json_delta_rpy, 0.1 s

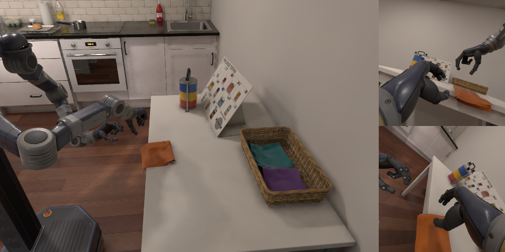R 565 54 951, 20 8 -98, 30 94 14, 44, tips 15 17 124, 24 77 126, 6 77 125, -10 40 66, -21 39 60. L 452 131 867, 84 -54 -9, -44 -56 -70, 36, tips 15 -22 124, 24 -72 125, 7 -72 125, -10 -40 66, -21 -39 59. Base. Camera 715 -926 1604, 7 83 -55, 100 -8 0

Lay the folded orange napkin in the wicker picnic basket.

{"right": {"position": {"x": 1.2, "y": -0.9, "z": -0.7}}, "left": {"position": {"x": 1.1, "y": -0.9, "z": -0.5}}}
